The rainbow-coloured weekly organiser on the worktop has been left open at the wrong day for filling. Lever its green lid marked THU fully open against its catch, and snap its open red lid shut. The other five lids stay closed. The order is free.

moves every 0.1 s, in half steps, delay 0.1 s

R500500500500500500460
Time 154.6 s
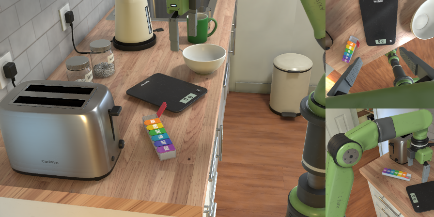C532 R508615523500600500548500588104

R498510490504500498460
R492526476511500494460
R485546460518500489500
R482560448523500486460
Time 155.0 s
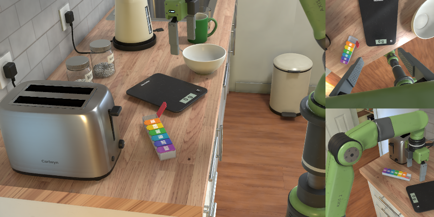C532 R507618520503600505548494588088

R482572446528500485460
R484580450530500484470
R487576461526500486500
R490566472522500488500
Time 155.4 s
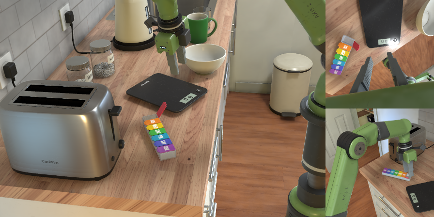C532 R503633510513596524546472584037

R494548483515500492500
R498532490510500495500
R500516497
R500506500501500499500
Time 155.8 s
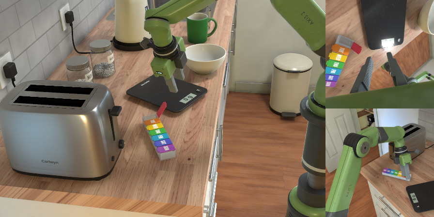C532 R502642506519592534544461581037

R500500500
hold
hold
R500524500
R499550499
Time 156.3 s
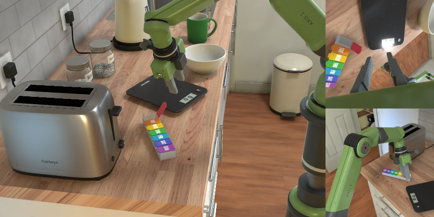C532 R502644506519592534544461581037

R497564497
R493558496
R481526494
R468492490
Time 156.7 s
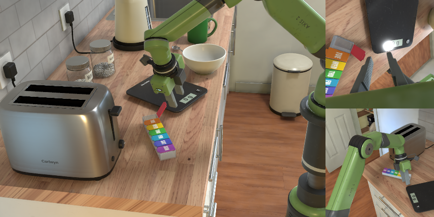C532 R500655506519592534544461581037

R461478489
R461482489
R461490489
R460498488
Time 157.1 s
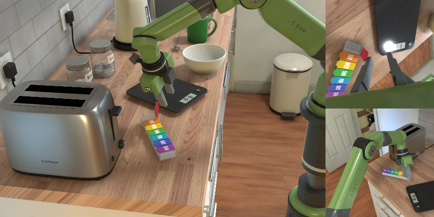C532 R493651503519592534544461581037

R464508489
R470518491
R477524495
R483526498
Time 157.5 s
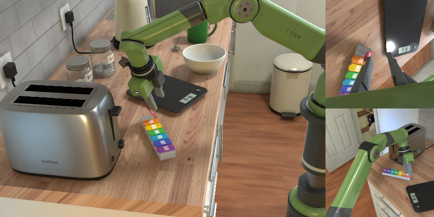C532 R487653502519592534544461581037

R487526499
R492524500
R494520500
R497518500
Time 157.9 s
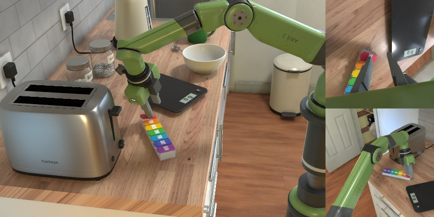C532 R484659501519592534544461581037

hold
R501508501500498500500
hold
hold
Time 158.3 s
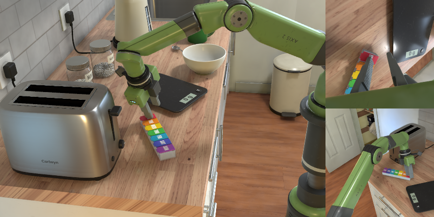C532 R484659501518592534544461581036

R500496497496500510500
R495486490494498522500
R487482464490498532500
R479486434490498534500
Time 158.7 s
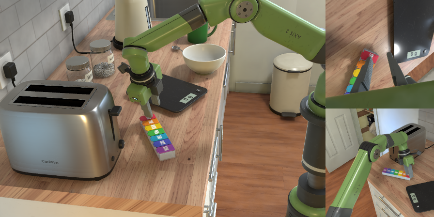C532 R483658500509594532547468583037

R476500416489498536500
R479510419489496533500
R490512440491498524500
R497508465495498514500
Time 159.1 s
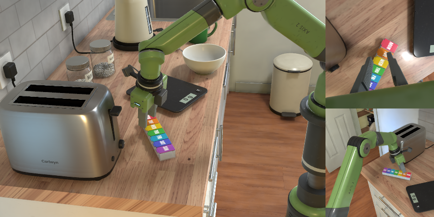C532 R479658485486596524550486585037

R501510484
R503516497500500500500
R512516505504500487500
R523510510509500473500
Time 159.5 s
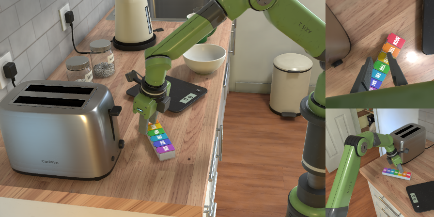C532 R480661482483596524551488585037

R530508511511500464500
R533512511512500463500
R533514511514500461500
R533516511512500463500
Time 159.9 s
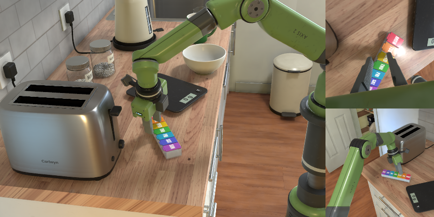C532 R485661483504595530546471584036

R526522507509500476500
R519526506
R514534505503500494500
R512540505500500494500
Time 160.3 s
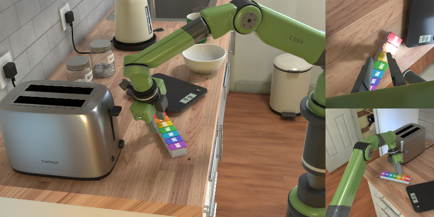C532 R488661484515593534542463583034

R513540504494496492500
R513536504487492488500
R514534502478492485500
R514530502474494484500
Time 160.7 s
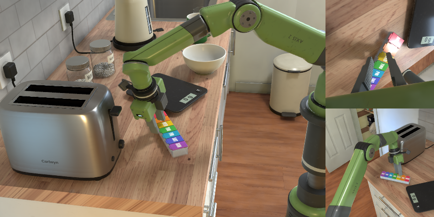C532 R488661484518595525537470588034

R513528501475496486500
R510524501481498488500
R507522501490498493500
hold
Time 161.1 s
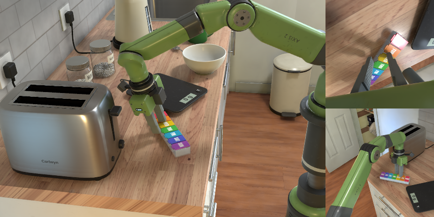C532 R489662484524596511535481592036

hold
R500506500503500497500
R493494499504500498500
R493494499517500505500
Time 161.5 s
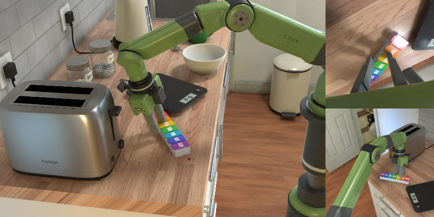C532 R488662484525596511534481592037

R496496502530500511500
R500500500536500514500
R500502503535502513500
R504504504522502509500
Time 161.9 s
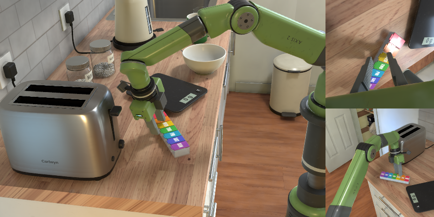C532 R488661484518594529536466587037

R510508504510500504500
R512510505
R510514504
R507520504
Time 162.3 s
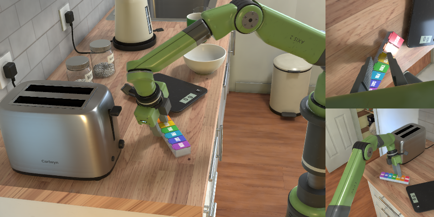C532 R490663485516592536537461584037

R504526501499500499500
R506526500491494495500
R507524498480488490500
R507522498468486487500
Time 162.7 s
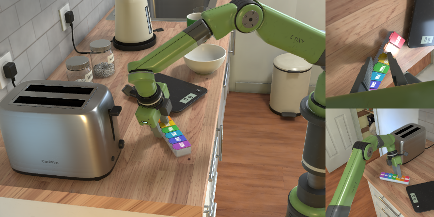C532 R490664484517593533534464587038

R508520497464490483500
R507520498465492485500
R506520497470494486500
R504522498480496490500
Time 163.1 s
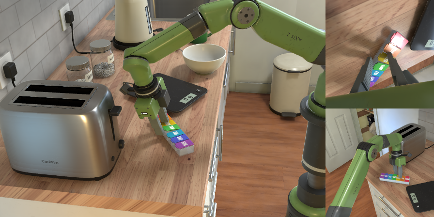C532 R491663484523596517528477593037

hold
hold
hold
R504504498
R507486501
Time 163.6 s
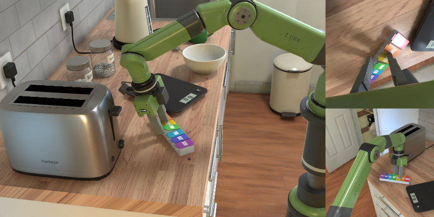C532 R491663484525596512527481594037

R509472502
R509466505
R513470506
R517474508
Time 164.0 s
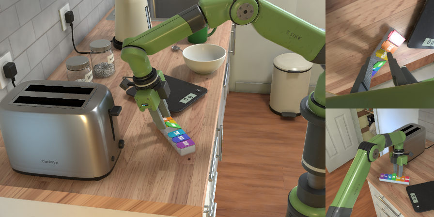C532 R493658484526596511526482595037

R522478509
R525484512
R527492511
R527498511
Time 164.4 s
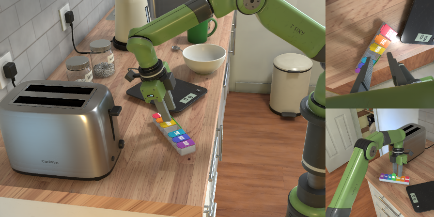C532 R497654486526596510526483595037

R527502511
R527506511
R523506510
R519508509
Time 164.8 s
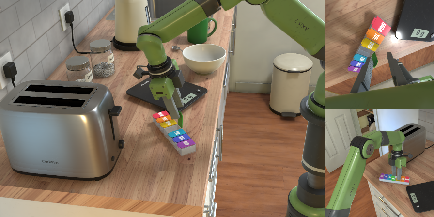C532 R503654489526596510526483595037

R515504508
R513502506
hold
hold
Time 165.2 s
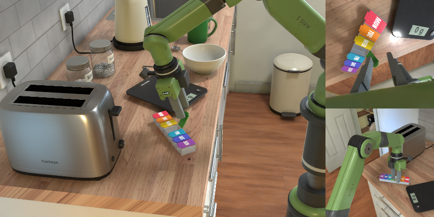C532 R506655490526596510526483595037

hold
R499482499500500500540
R494462497500500500540
R488434495500500500540
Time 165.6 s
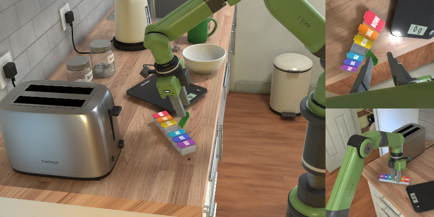C532 R506653490526596510526483595042

R484418494500500500540
R484414494500500500540
R487426494500500500529
R491448495
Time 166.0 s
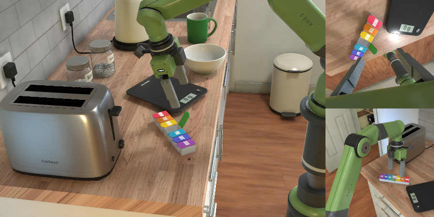C532 R503635489526596510526483595104

R494468497
R497486500
hold
R500500500
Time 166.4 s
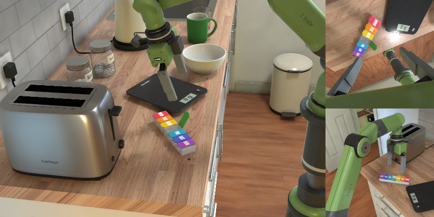C532 R502631489526596510526483595104

hold
hold
hold
hold
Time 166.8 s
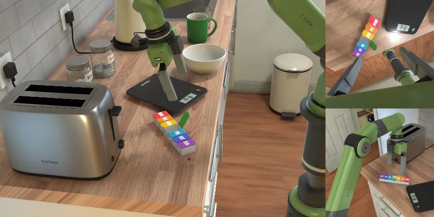C532 R502631489526596510526483595104

hold
hold
hold
hold
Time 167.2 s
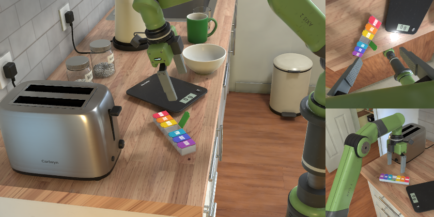C532 R502631489526596510526483595104

done
